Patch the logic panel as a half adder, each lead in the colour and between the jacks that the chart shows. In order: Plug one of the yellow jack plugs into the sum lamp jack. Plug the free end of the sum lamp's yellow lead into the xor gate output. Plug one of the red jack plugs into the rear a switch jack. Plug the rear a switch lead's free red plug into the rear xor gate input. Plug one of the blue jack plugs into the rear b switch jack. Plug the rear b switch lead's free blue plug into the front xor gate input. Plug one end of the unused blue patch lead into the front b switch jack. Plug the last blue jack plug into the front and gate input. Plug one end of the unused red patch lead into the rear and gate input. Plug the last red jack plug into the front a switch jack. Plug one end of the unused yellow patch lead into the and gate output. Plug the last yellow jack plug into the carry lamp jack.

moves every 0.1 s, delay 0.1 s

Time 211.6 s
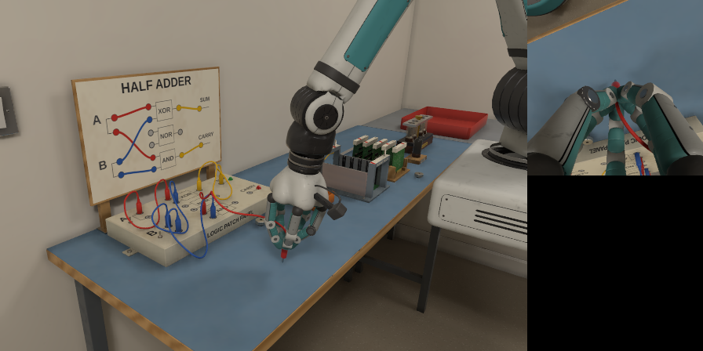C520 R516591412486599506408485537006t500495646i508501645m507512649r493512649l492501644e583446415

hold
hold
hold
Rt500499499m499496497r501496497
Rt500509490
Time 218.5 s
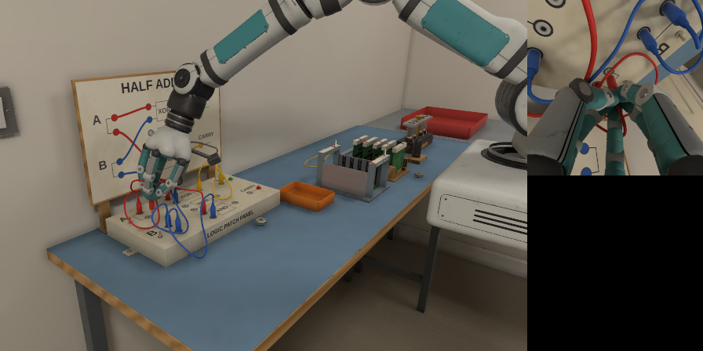C520 R444583449464591478425458448003t500496640i509500645m507510648r493510647l492500645e552475439

R499501500m496498496r502498498
R498501500m495494496r503495498
R498502500m495491496r505492499
R498503499500500499500m495489496r505491498
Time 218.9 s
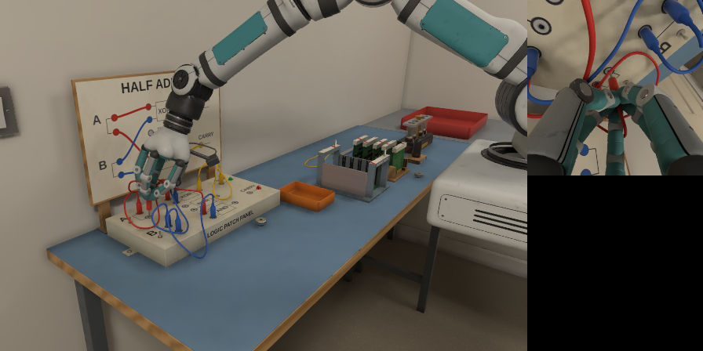C520 R443584449464591478425458448003t500496640i508502645m506511647r493511647l491501645e551477439

R498503499501500498500m495488496r505491498
R498503499502500496500m495488496r506490496
R499503499502500495500m495488495r507490495
Rm500500498r500502498
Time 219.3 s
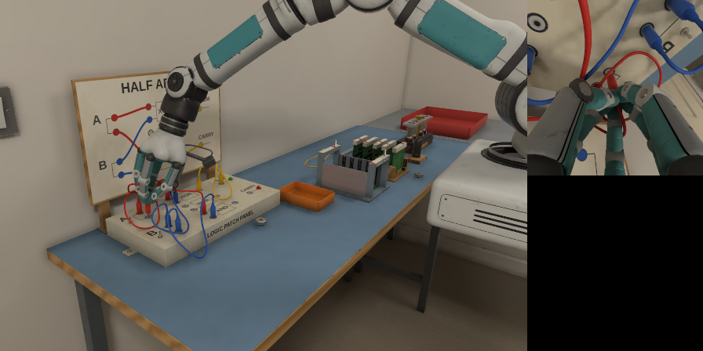C520 R441585449468592480424462447000t500495641i508499645m506508648r493507649l492499645e549480439

Rm502505500r497509501
R503502500500500499500m503508501r497510501
Rm501502499r498508500
Rm499497498r501499498
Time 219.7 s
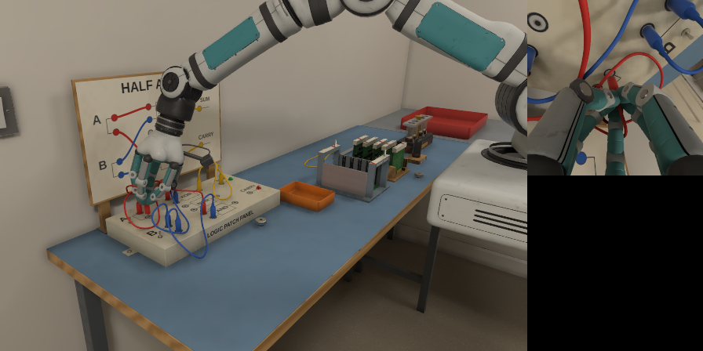C520 R441586449470593481423464447008t500497640i508502645m508514649r491515649l492501644e548480439

Rm497494498r502494498
Rm496490497r503493498
Rm497493498r504489498
Rm496491496r503489497
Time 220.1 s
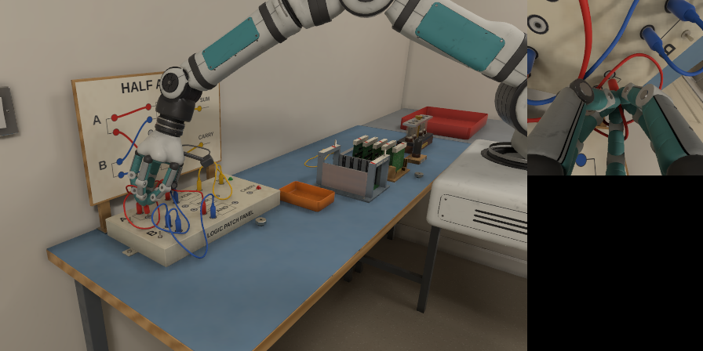C520 R442586449470593481423464447006t500497640i508502645m508512648r492513648l492501644e548480439

Rm497494497r503488497
Rm495492495r505486494
Rr508485492
R503501501m494491494r509485490
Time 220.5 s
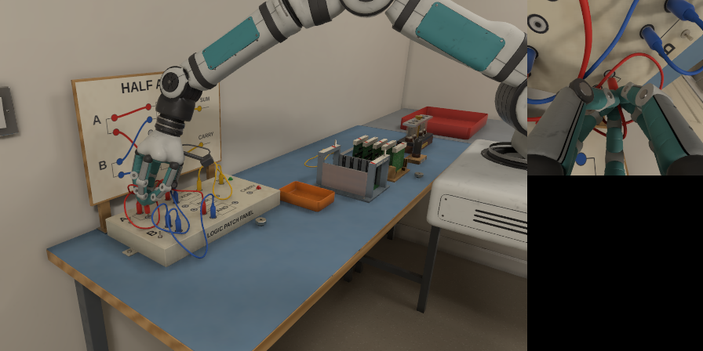C520 R442586449470593481423464447003t500496640i508501645m508510648r492509649l491500645e548480439

R504502501r508488492
R504505501m494492494r507491493
R503508501m495493495r505495495
R503510501r504497496
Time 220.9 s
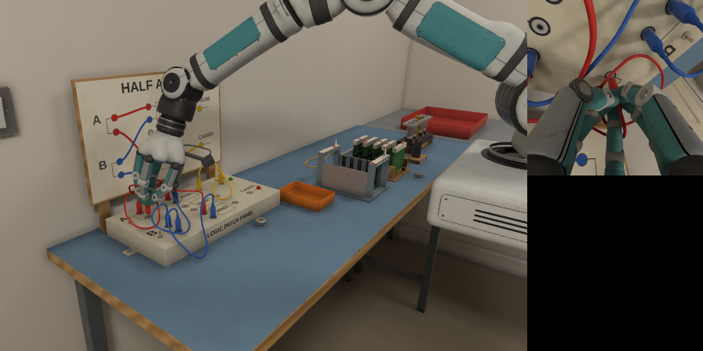C520 R442587449470593481423464447003t500496640i508500645m507509647r492509649l491499645e548480439

R502511500m493492495r504497496
R502511500m492491494r505496495
R502512500m492489493r507493493
R503512500m491487492r509491492
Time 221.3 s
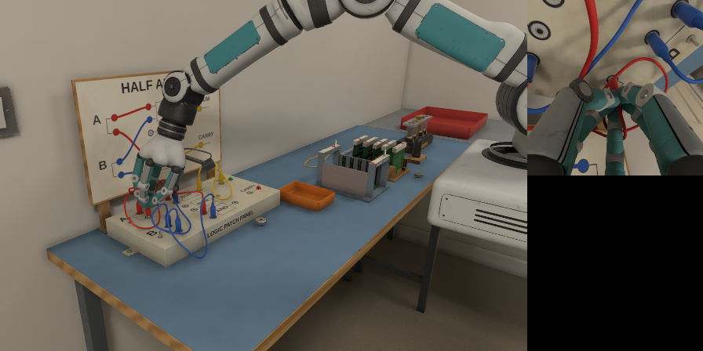C520 R442588449469593481423463447004t500496640i508501645m507511647r492511647l491501645e548481439

Rm492486492r511489492
R503511499
hold
hold
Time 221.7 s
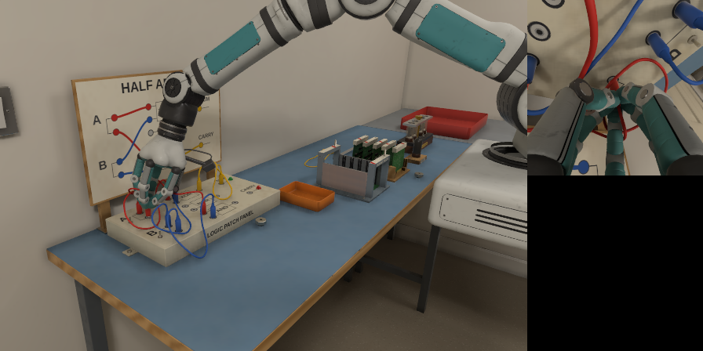C520 R442589449469593481423463447003t500496640i508501645m507510648r492510647l491501645e548482439

R504509500m499497499r502497500
R504512499m498496498r503495499
Rm497494497r505493498
Rm496492495r507490496
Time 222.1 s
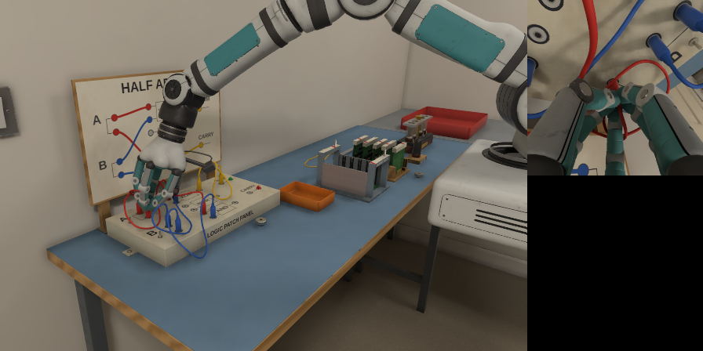C520 R442590449469593481423463447004t500497640i508502645m507511648r492511648l491501645e548482439

Rm496489494r509488494
Rm495487493r510487492
hold
R504508499
R504504499
R504500499
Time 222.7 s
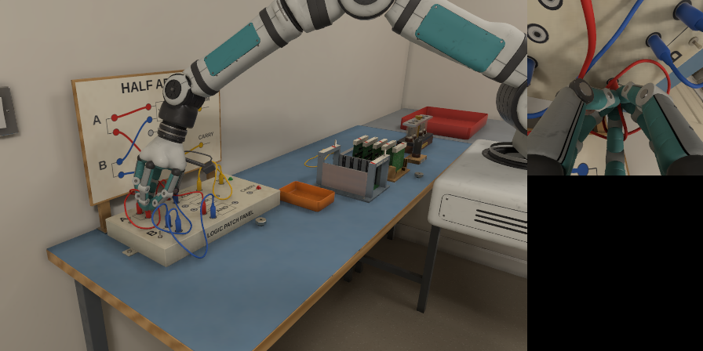C520 R442589449469593481423463447003t500496640i508501645m507510648r493510649l491500645e548481439

R504496499
R504496499
Rm498498499r502499497
Rm498499499r501501498
